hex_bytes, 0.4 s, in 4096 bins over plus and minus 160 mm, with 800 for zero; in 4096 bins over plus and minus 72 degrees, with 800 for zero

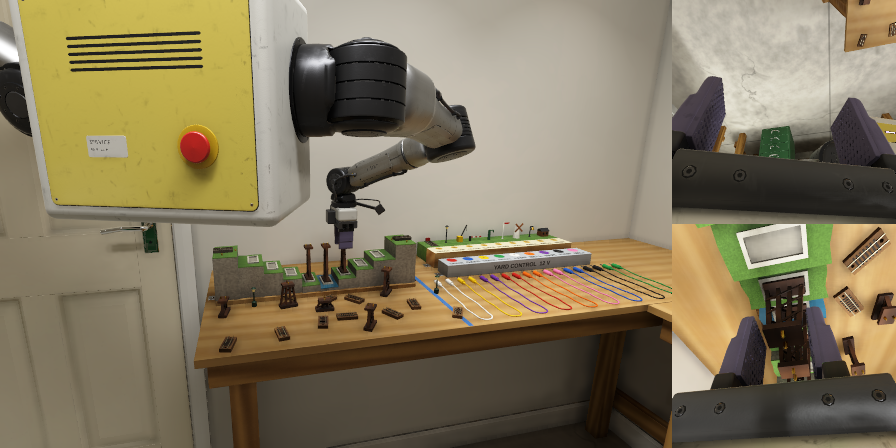R 20 313 1076, -1 100 0, 23 0 -97, 38. L -555 -158 906, 0 100 0, 99 0 -16, 94. Base. Camera 444, 0 24 97, 100 0 0

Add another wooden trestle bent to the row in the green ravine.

7F880D71B80080080098D800800800800800800000800800800
